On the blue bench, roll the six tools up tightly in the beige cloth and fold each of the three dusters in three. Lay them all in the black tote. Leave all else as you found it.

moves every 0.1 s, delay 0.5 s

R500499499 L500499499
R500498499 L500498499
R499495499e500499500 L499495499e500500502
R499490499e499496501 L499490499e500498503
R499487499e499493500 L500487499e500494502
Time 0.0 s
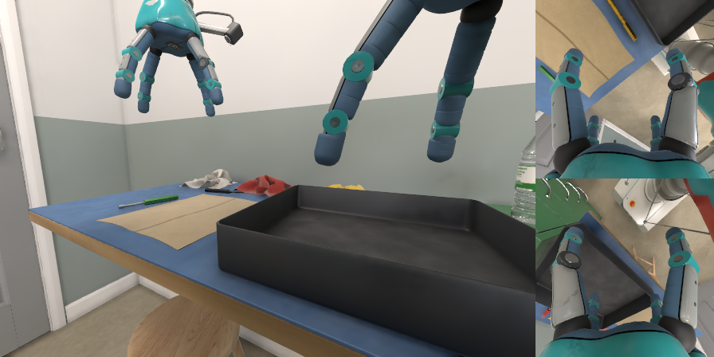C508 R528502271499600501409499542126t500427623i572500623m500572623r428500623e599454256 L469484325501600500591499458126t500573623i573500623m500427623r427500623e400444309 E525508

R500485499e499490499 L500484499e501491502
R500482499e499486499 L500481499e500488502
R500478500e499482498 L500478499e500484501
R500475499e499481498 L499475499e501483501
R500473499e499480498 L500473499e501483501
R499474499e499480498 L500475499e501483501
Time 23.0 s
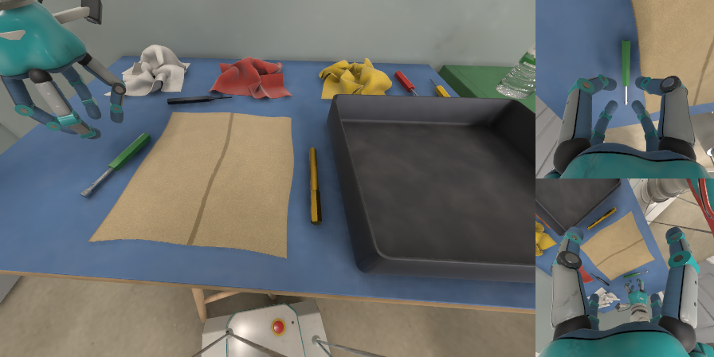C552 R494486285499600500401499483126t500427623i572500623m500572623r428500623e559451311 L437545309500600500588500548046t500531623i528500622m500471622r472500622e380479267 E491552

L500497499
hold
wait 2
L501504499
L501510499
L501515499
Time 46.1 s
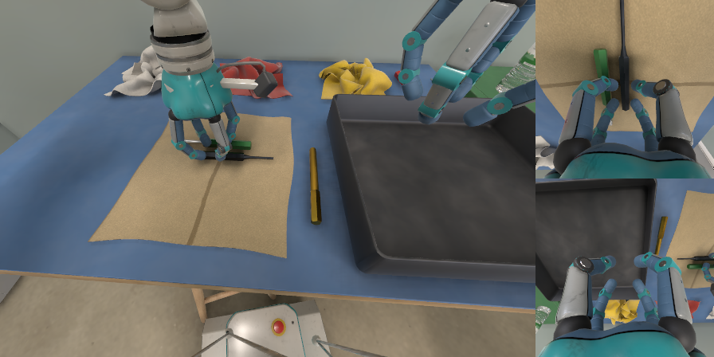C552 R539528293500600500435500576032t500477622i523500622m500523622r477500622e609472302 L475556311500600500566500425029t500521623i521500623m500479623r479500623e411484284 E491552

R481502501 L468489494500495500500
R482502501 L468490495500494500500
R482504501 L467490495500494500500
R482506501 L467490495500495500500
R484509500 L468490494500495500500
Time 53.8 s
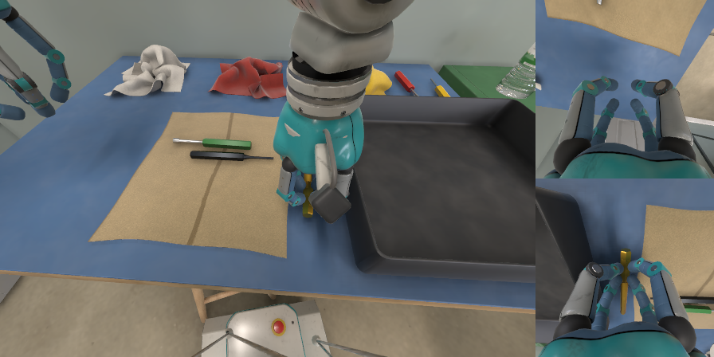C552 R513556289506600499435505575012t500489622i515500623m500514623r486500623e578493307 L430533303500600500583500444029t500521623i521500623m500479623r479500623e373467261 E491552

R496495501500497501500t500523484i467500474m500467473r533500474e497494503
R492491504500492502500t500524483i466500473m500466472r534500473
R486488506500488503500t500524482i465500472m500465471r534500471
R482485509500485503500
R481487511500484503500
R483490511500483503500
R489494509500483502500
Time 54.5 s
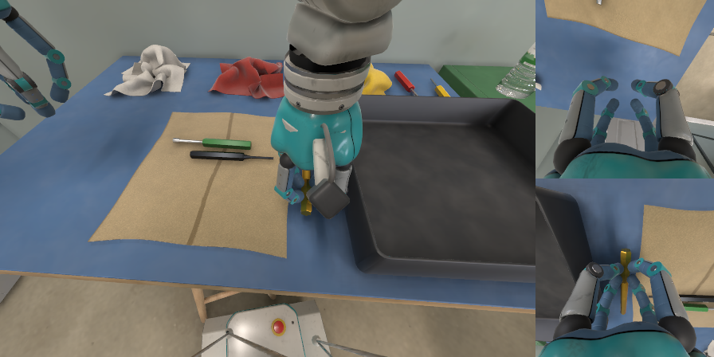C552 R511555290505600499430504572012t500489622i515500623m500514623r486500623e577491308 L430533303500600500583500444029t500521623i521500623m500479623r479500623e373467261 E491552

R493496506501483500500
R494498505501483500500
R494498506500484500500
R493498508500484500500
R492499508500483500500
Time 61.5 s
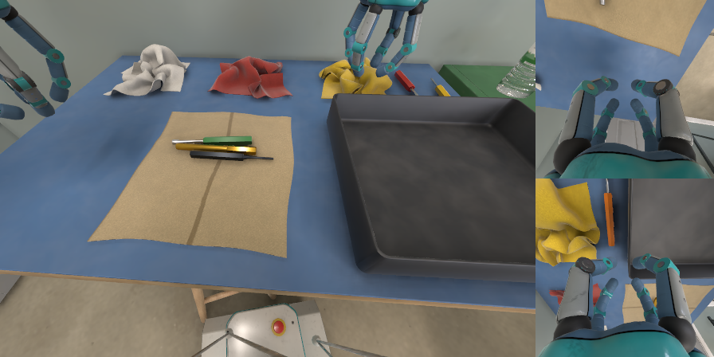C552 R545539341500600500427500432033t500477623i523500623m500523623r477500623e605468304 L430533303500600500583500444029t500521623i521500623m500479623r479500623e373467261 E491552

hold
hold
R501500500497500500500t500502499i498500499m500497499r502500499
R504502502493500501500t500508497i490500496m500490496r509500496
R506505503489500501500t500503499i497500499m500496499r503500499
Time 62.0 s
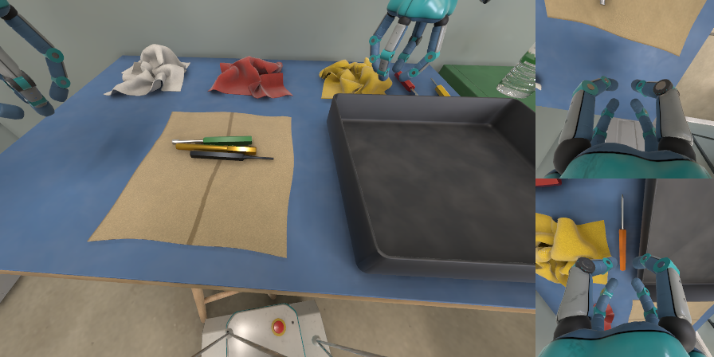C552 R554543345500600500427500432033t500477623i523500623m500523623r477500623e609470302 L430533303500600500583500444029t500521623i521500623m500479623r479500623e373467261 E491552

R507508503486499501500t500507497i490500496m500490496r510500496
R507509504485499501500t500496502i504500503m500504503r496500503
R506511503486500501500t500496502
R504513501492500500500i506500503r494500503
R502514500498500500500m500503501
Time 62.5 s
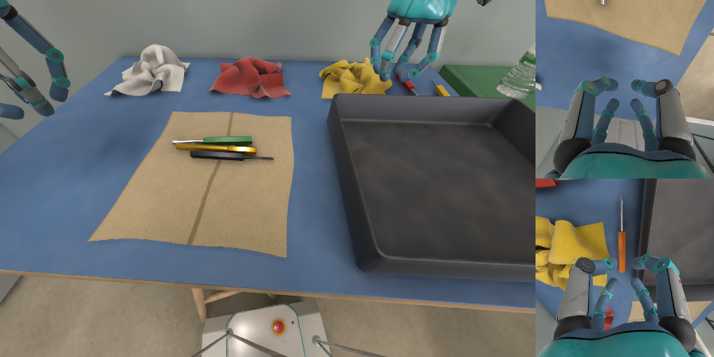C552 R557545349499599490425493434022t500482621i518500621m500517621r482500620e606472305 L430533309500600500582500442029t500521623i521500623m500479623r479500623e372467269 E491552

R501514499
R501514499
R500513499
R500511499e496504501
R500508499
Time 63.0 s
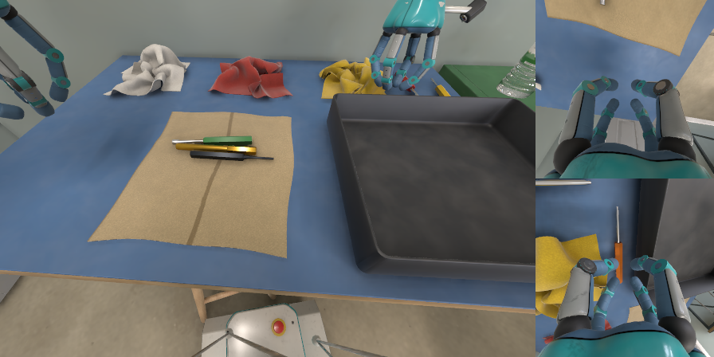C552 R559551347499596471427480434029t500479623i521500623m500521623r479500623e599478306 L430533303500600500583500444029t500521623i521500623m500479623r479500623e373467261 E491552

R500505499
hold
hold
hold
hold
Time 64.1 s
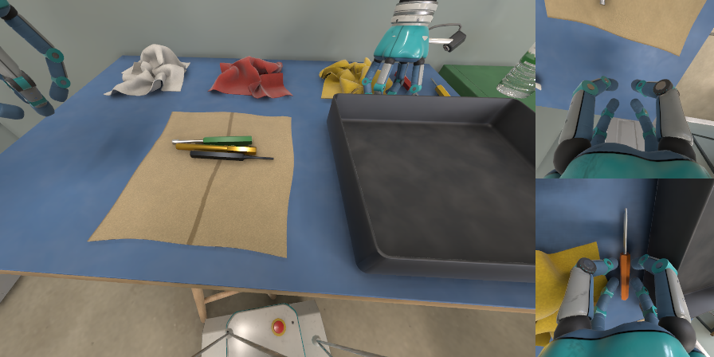C552 R559560347499596472427480434030t500478623i522500623m500521623r478500623e597482306 L430533303500600500583500444029t500521623i521500623m500479623r479500623e373467261 E491552

Rt500494503i508500504m500506503r494500503 L500499500
R501502499t500496502i508500503m500507503r494500503
Rm500507503r493500503
R500499499i502500500m500502501r498500501
hold
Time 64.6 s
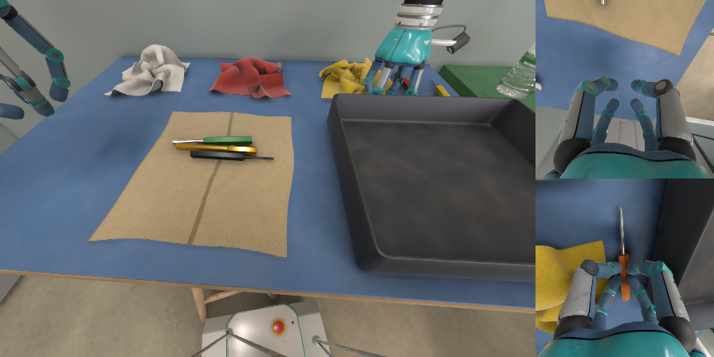C552 R560561351499599489425492434017t500485621i513500621m500515621r485500621e603480306 L430533309500600500582500442029t500521623i521500623m500479623r479500623e372467269 E491552

Rt500504500i495500499m500494499r505500499
Rt500505500i495500500m500493499r506500499
Rt500505500r506500499
Rt500499500i501500500m500499500r503500500
Rt500507497i491500496m500490495r509500496
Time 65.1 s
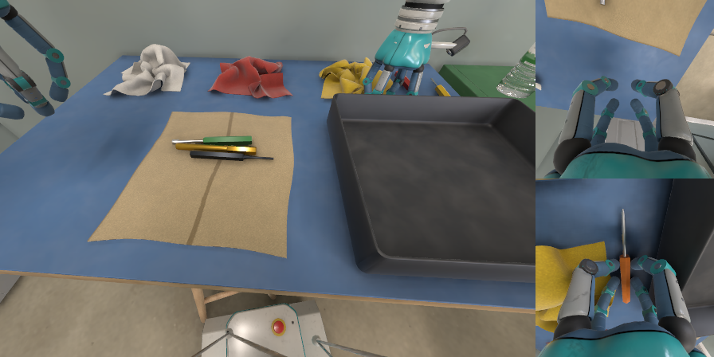C552 R559561348500599490427493432027t500481623i520500623m500521624r480500624e603480303 L430533303500600500583500444029t500521623i521500623m500479623r479500623e373467261 E491552

hold
Ri491500496
Rm500491496
Rt500506497i491500496m500490495r509500496
Rt500507497i489500495m500488495r510500495
Rt500508496i488500494m500487494r511500494
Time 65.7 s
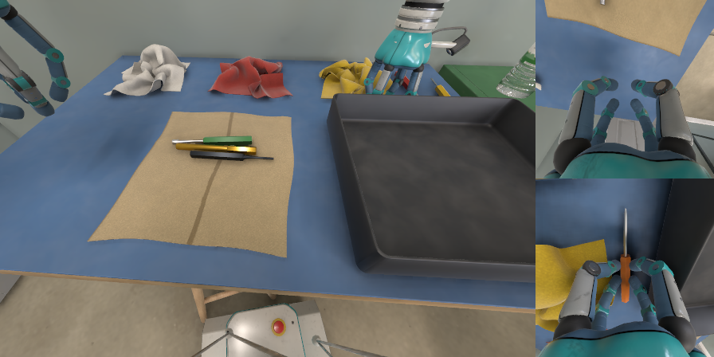C552 R560562351499599490426493434017t500485623i516500623m500515623r486500623e603481305 L430533310500600500582500442029t500521623i521500623m500479623r479500623e372467269 E491552

Rt500508496i487500493m500486493r513500493
Rt500509496i486500493m500485492r514500493
Rt500509495i484500492m500483491r515500492
Rt500510495i483500491m500482490r516500491
R500498499t500511494i482500490m500481489r518500490
R500494500i481500489m500480488r519500489
R500488502501500500500t500512493i480500488m500478487r520500488
R500481502i478500487m500477486r521500487
R501476502t500513493i477501486m500476485r522501486
R501475501t500514492i476501485m500475484r523501485
R500475500i475501484m500474483r524501484
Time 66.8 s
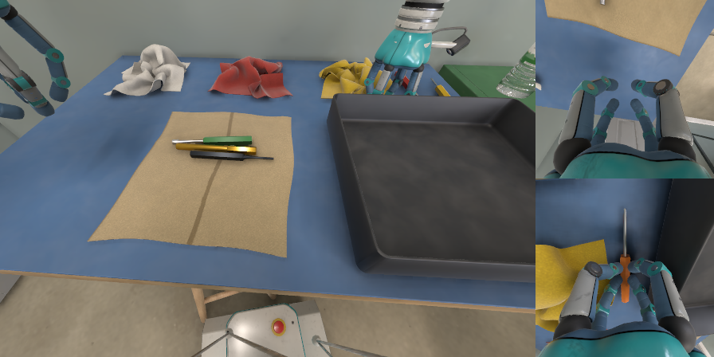C552 R559561348500599489427493432014t500488622i515500623m500515623r487500622e603480304 L430533304500600500583500444029t500521623i521500623m500479623r479500623e373467261 E491552

R499476499t500515491i474501483m500473482r525501483e502485501
R500479499t500516490i473501481m500472480r526501481
R500484499i472501480r527501480
R501488499t500517489i471501479m500470478r528501479
hold
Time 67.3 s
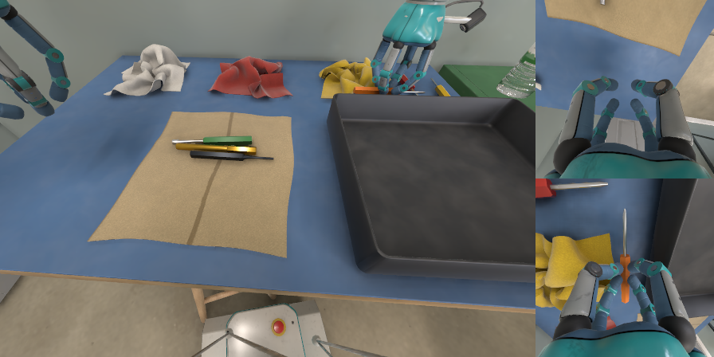C552 R559551349500600490427493432013t500488622i514500623m500514623r487500622e605474303 L430533304500600500583500444029t500521623i521500623m500479623r479500623e373467261 E491552

R500497499t500518488
hold
hold
R491498497
R481497493
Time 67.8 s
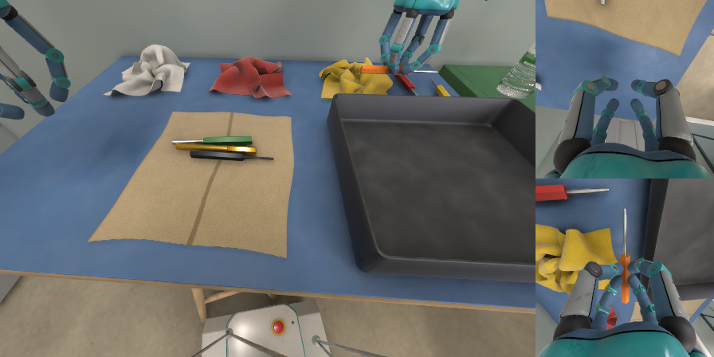C552 R559542349499600490427493432013t500488622i514500623m500514623r487500622e606469303 L430533304500600500583500444029t500521623i521500623m500479623r479500623e373467261 E491552

R470496490
R463496488
R460496487500500499500
R459496486
R460497485e475500509
R461498483e475500508
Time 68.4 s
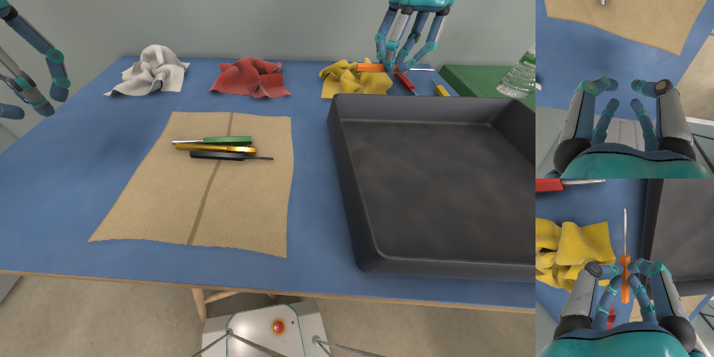C552 R553542347499600490427493432013t500488622i514500623m500514623r487500622e603470305 L429533303500600500583500444029t500521623i521500623m500479623r479500623e373467261 E491552

R461499481501500500500e475501507
R462501479502500500500
R463502479503501500500
R463502478503501500500
R463502478
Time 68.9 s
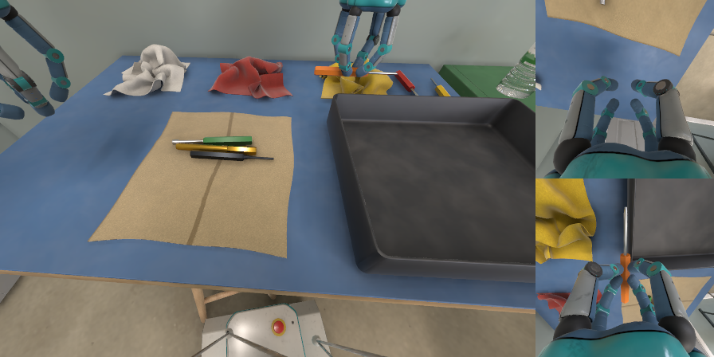C552 R531541340500600490427493432012t500489621i514500623m500514623r487500622e590471310 L430533304500600500583500444029t500521623i521500623m500479623r479500623e373467261 E491552

R462502478502500500500
R463502479503500500500
R463501478503501500500
R463501478502501500500
R464503479502501500500e466502496
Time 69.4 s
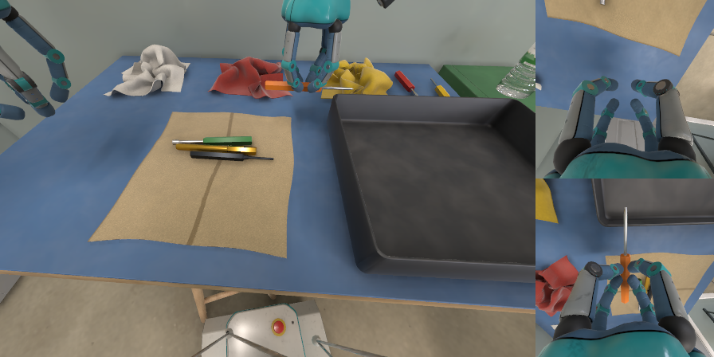C552 R510542328500600494426496432012t500489621i514500623m500514623r487500622e575473312 L430533303500600500583500444029t500521623i521500623m500479623r479500623e373467261 E491552

R472511484
R481518489502500501500
R491520494
R497516498
R500508499
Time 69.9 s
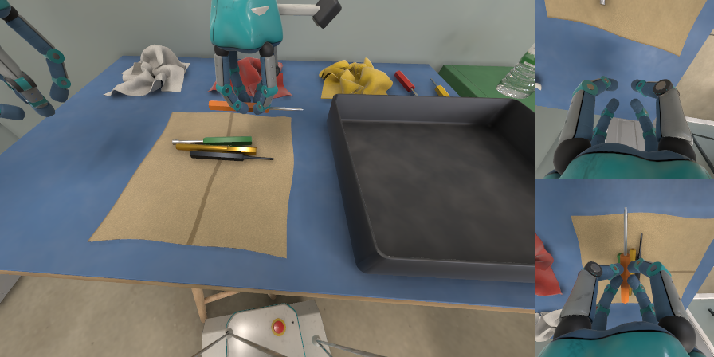C552 R489544317500600498426499433012t500489621i514500623m500514623r487500622e557475311 L430533303500600500583500444029t500521623i521500623m500479623r479500623e373467261 E491552

R501501499
R501499499500500500500
hold
hold
R500499499
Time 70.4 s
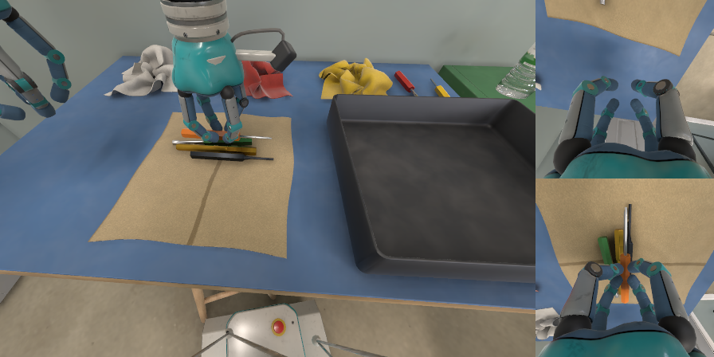C552 R482553313500600500426500433012t500489621i514500623m500514623r487500622e551481309 L430534303500600500583500444029t500521623i521500623m500479623r479500623e373467261 E491552

R500501499
R500503500
R500505500
R500505500
R500504499
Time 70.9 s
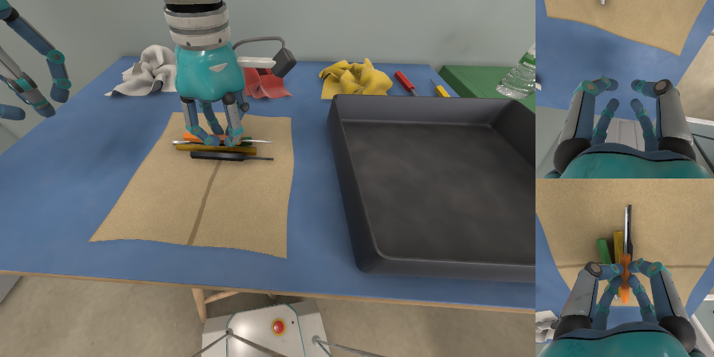C552 R482554313500600500426500433012t500489621i514500623m500514623r487500622e551481309 L430534303500600500583500444029t500521623i521500623m500479623r479500623e373467261 E491552

R500503499
R500502499
hold
hold
hold
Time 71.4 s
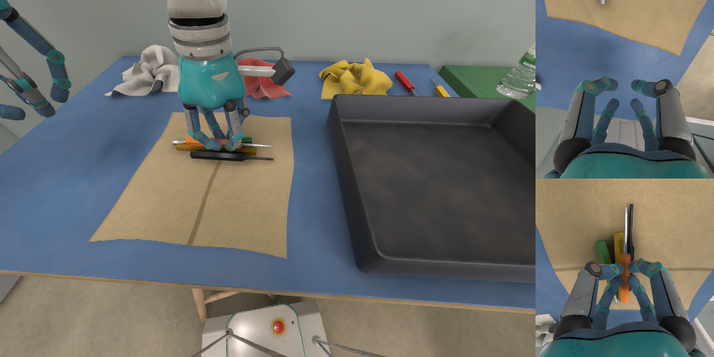C552 R482557313500600500426500433012t500489621i514500623m500514623r487500622e551483308 L430534303500600500583500444029t500521623i521500623m500479623r479500623e373467261 E491552

Rt500509495i484500491m500484491r515500491
Rt500499500i499500500m500499500r501500500
Rt500498500i502500500m500502500r498500500
Rt500497500i503500500m500503500r497500500
Rt500497500i504500500m500504500r496500500
Rt500497500
Rt500497500i503500500m500503500r497500500
Rt500497501r497500500
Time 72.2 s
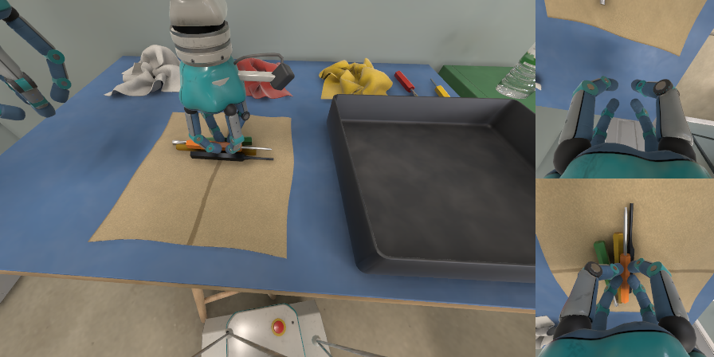C552 R482558313500600500426500433014t500488622i515500623m500515623r486500623e551483308 L430534304500600500583500444029t500521623i521500623m500479623r479500623e373467261 E491552

Rt500497501m500502500
Rt500497501i501500500
hold
hold
R500488499t500495500i505500500m500505500r495500500
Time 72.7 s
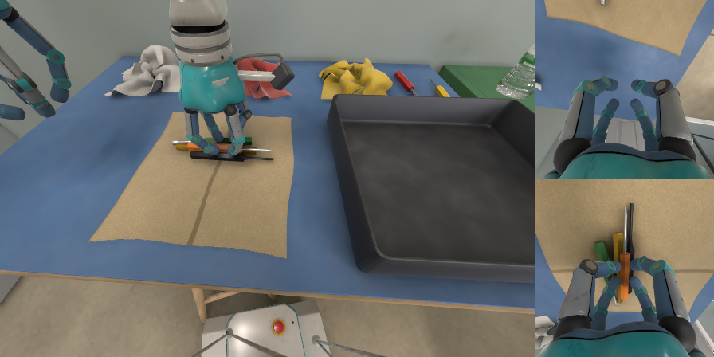C552 R482558313500600500426500433025t500482622i520500623m500520623r481500623e551483308 L430534304500600500583500444029t500521623i521500623m500479623r479500623e373467261 E491552

R501476500t500494500r494500500
R503465501i505500500
R507459502500501499500e509475506
R513468506500504500500e514479506
R521481511500509500500m500501500
R530490516500513500500
R537494519500515500500
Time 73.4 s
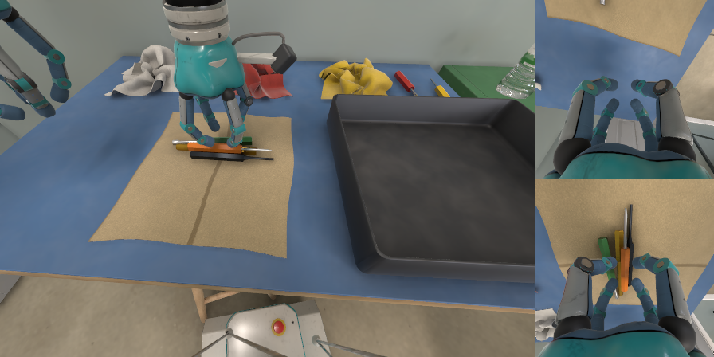C552 R482549313500600500426500433037t500475623i524500623m500524623r475500623e552478309 L430534303500600500583500444029t500521623i521500623m500479623r479500623e373467261 E491552

R541495521500516500500
R542495522500516500500
R541496522500516499500
R541495522500516499500e533492496
R541495522500517500500
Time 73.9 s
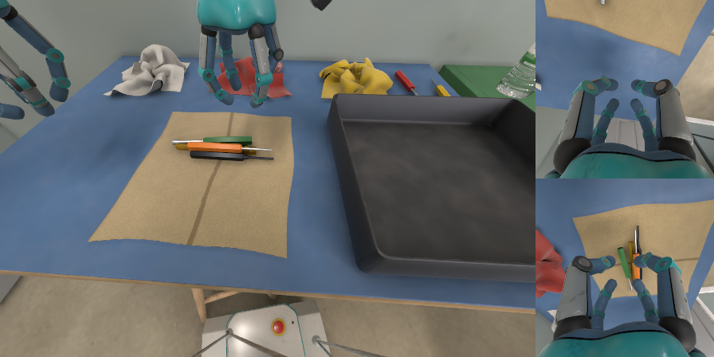C552 R496538321500600500415500448039t500474623i526500623m500526623r474500623e566471312 L430533303500600500583500444029t500521623i521500623m500479623r479500623e373467261 E491552

R542495522500517500500
R542496522500516500500
R541495522500516500500
R541495522500516500500
R541495522500516500500
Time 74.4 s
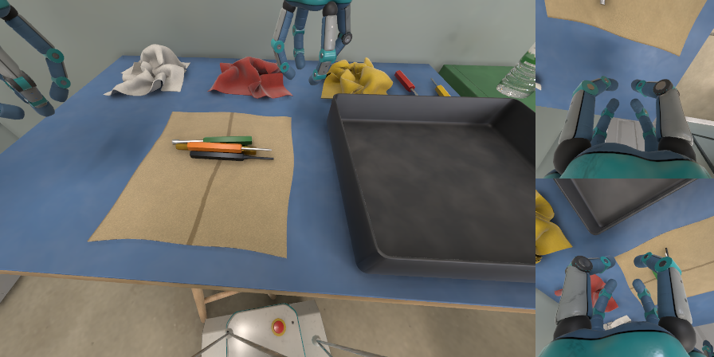C552 R521536335500600500402500481039t500474623i526500623m500526623r474500623e585468311 L430533303500600500583500444029t500521623i521500623m500479623r479500623e373467261 E491552

R539495521500516500500
R537496519500516500500e515495493
R535497518500516500500
R533498519500515500500
R534500520500515500500
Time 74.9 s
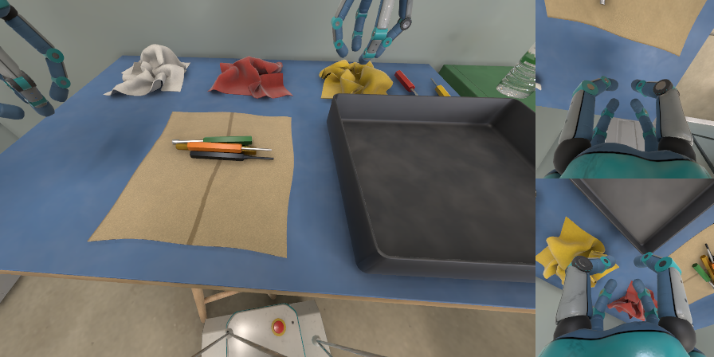C552 R544534348500600500401500512039t500474623i526500623m500526623r474500623e600467306 L430533303500600500583500444029t500521623i521500623m500479623r479500623e373467261 E491552

R535501521500515499500
R534502521500516499500
R532502520500516500500
R530501519500516500500
R528503517500515500500
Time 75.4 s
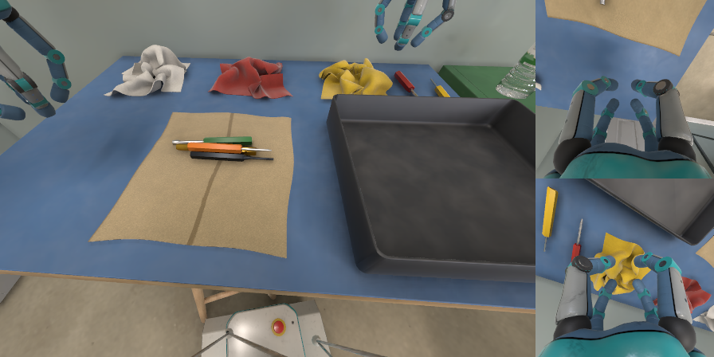C552 R563534361500600500408500540039t500474623i526500623m500526623r474500623e606467305 L430534310500600500582500442029t500521623i521500623m500479623r479500623e372467269 E491552

R522510513501511500500
R515517509501507500500
R507519504
R502517501e494506503
R500509499e497501502
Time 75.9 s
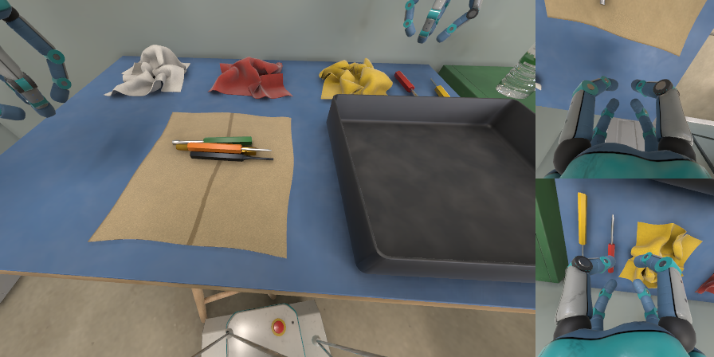C552 R579536369500600499423500564039t500474623i526500623m500526623r474500623e605469304 L430533303500600500583500444029t500521623i521500623m500479623r479500623e373467261 E491552

R500501499500500500500e499501500
hold
hold
R500500499 L507500503
R500502500t500504499i493500498m500493498r506500498 L516502507500502500500
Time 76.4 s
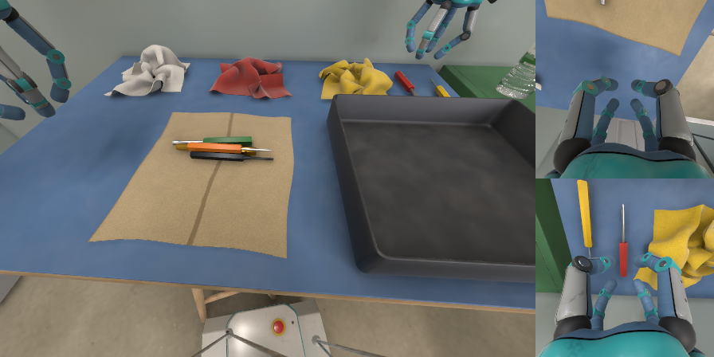C552 R583545372500600500427500568039t500474623i526500623m500526623r474500623e603473305 L430534304500600500583500444029t500521623i521500623m500479623r479500623e373467261 E491552

R501505500t500501500i499500500m500499500r501500500 L526503511500504500500
R501507500t500505499i492500498m500492498r508500498 L531505514501505500500
R501507500t500499501i502500501m500502501r498500501 L534505516501505500500
R501507499r498500501 L534505516500505500500
R501507499 L534505516500505500500
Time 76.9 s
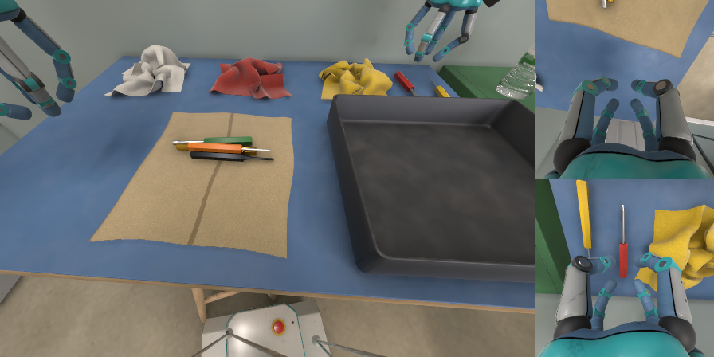C552 R585546374500600500429500570037t500475623i525500623m500525623r475500622e602474307 L433534311500600500581500441029t500521623i521500623m500479623r479500623e374468271 E491552

R501507499 L535505516501504500500
R500507499 L535504516501504500500
R500508499 L534504516500505500500
R500508500 L534505516500505500500
R501507500 L534505516501505500500
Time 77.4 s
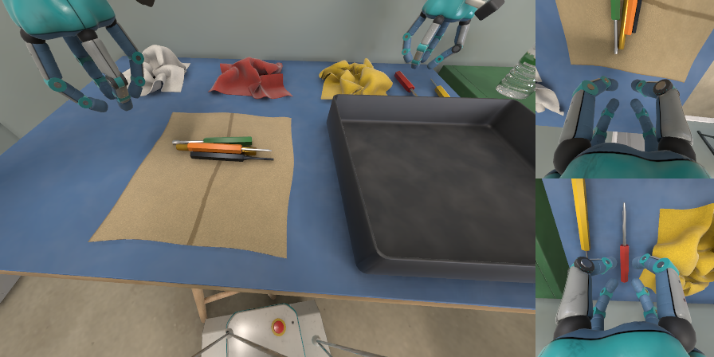C552 R584550372500600500427500568035t500476623i524500623m500524623r476500623e601477305 L451538315500600499577500436029t500521623i521500623m500479623r479500623e391473277 E491552

R501507499 L534505516501506500500
R500507498 L533508515501506500500
R500507499 L527516512501504500500
R500507500 L519525508
R500507499 L509529504
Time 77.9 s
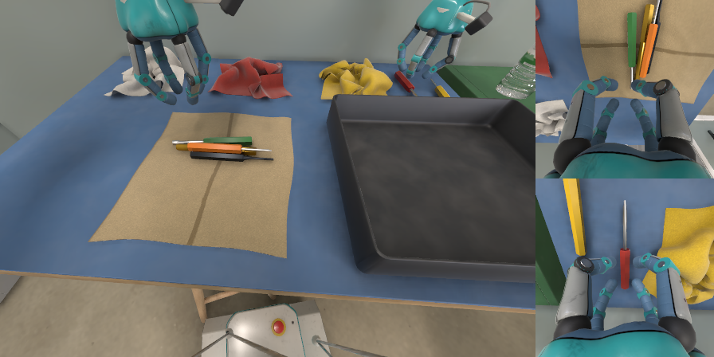C552 R584555373500600500427500568036t500475623i524500623m500524623r476500623e599480305 L470541325500600500571500429029t500521623i521500623m500479623r479500623e411476285 E491552

R500506499 L502528501
R500504499 L500523499
R500502499 L500516499
R500500499 L500508499500500500500
R500499499
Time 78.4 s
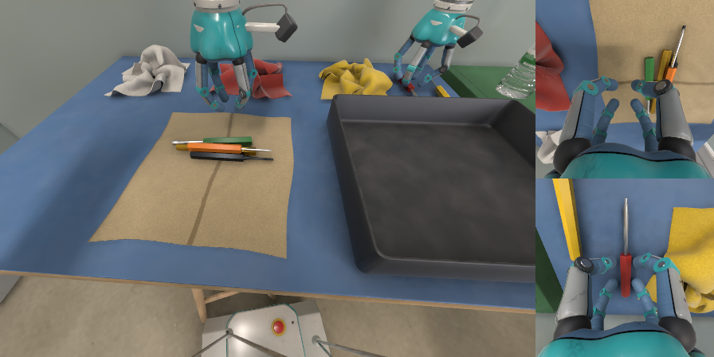C552 R584560373500600500427500568036t500475623i524500623m500524623r476500623e597483305 L482552331500600500566500425029t500521623i521500623m500479623r479500623e427482287 E491552

hold
hold
Rt500505500i495500500m500495500r504500500 L500498498
hold
Rt500505500i495500500m500495500r504500500 L500498497
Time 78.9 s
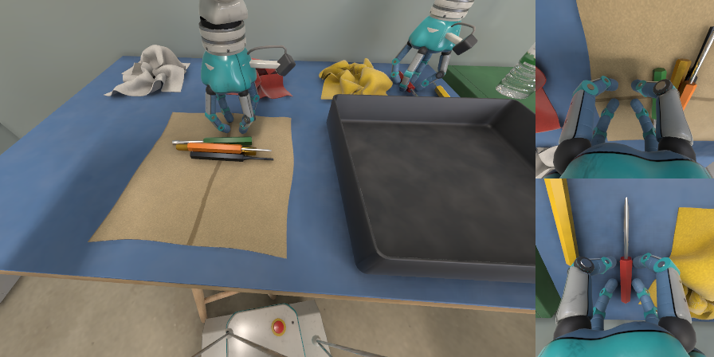C552 R584562372500600500427500568036t500475623i524500623m500524623r476500623e596484305 L482560331500600500566500425029t500521623i521500623m500479623r479500623e429487286 E491552

Rt500505500i495500500m500494500r505500500 L500499496
Rt500500499i499500500m500499500r505500500 L500499495
Rt500505498i493500497m500493497r506500498 L500498495
Rt500513493i482500490m500482490r517500491 L500498496
R499499499t500520489i473500483m500473483r525500484 L500499496
Rt500519489i473500483m500473483r526500483 L500499495
Ri476500486 L500499495
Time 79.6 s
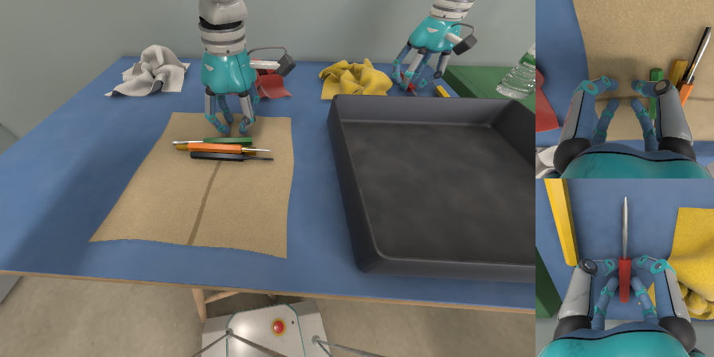C552 R584562372500600500427500568027t500480624i520500624m500520624r479500623e596484305 L482560330500600500566500425029t500521623i521500623m500479623r479500623e428487286 E491552

Rt500516491m500477486r522500486 L500499496
L499498496
L499498496
L500499497
L501499497
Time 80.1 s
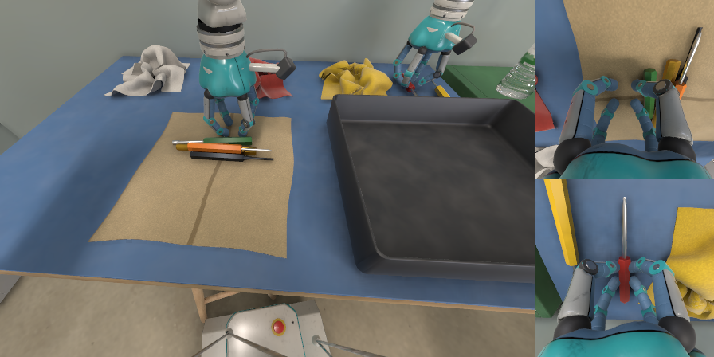C552 R584562372500600500427500568018t500484621i515500621m500515621r484500621e596484305 L482560328500600500566500425029t500521623i521500623m500479623r479500623e427487286 E491552

hold
hold
hold
R500498499 L500499499
R500497499
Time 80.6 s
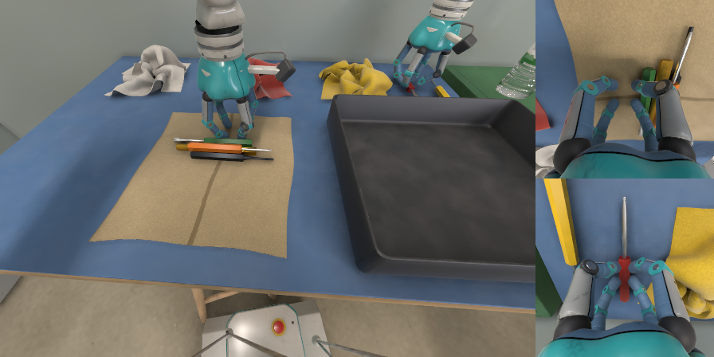C552 R586562375500600500429500570018t500484621i515500621m500515621r484500621e596484307 L482561331500600500565500424029t500521623i521500623m500479623r479500623e425487292 E491552

R500495499 L500498498
R500493499
R500493500 L500498498
R500494500 L500499498
R500495499
hold
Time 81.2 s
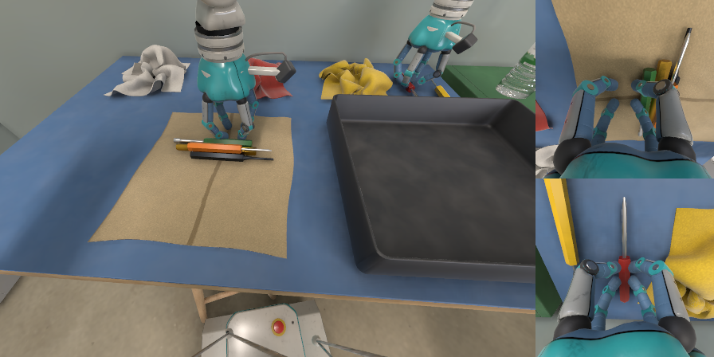C552 R584561372500600500427500568017t500485621i515500621m500515621r484500621e597484305 L482560325500600500566500425029t500521623i521500623m500479623r479500623e425487286 E491552

R500497499
hold
hold
hold
R501495499 L500490502t500500501
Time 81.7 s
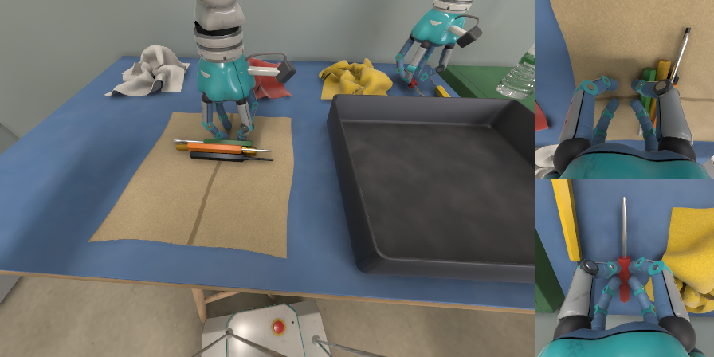C552 R584559372500600500427500568017t500485621i515500621m500515621r484500621e598483305 L482560325500600500566500425028t500521623i521500623m500479623r479500623e425487286 E491552

R501491499 L499480506
R500487499 L494470506
R500484499 L489463503
R500482499 L480465498500499500500t500500499
R500482499 L472472493500497500500
R500482499 L465482489500495500500
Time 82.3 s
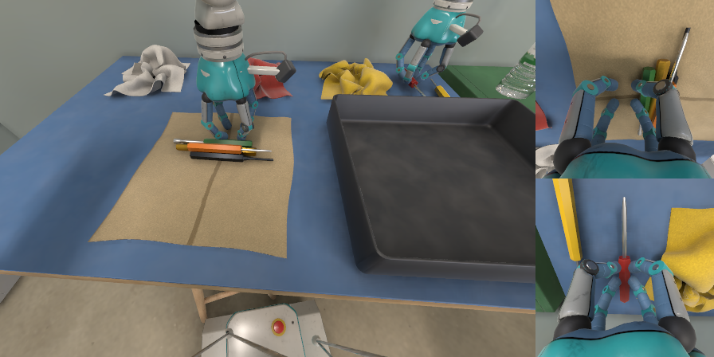C552 R584558372500600500427500568017t500485621i515500621m500515621r484500621e599481305 L482558326500600500566500425029t500521623i521500623m500479623r479500623e425485286 E491552

R499482499 L462489486500494500500
R499482498e504488501 L460493485499494500500
R498483497t500515492i477499485r523499486 L460493485499494500500
R496485494 L461493485500494500500
R494487492 L461493485500494500500
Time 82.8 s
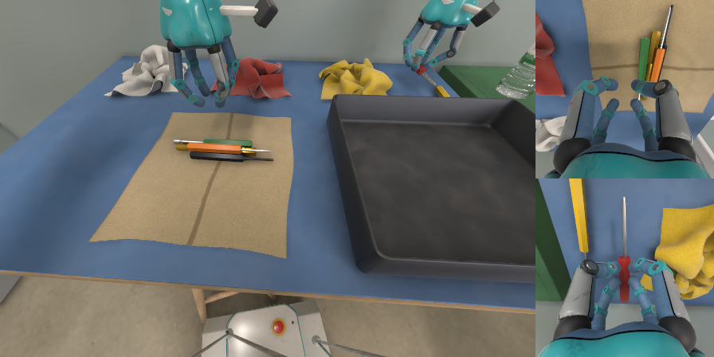C552 R584549372500600500427500568017t500485621i515500621m500515621r484500621e601477305 L469541325500600501569500428028t500521623i521500623m500479623r479500623e410475285 E491552

R492490490 L461493485499494500500
R490492489 L461493485500495500500
R490494490 L464494486500495500500
R492495491 L468494488500495500500
R494496493 L476495491500496500500
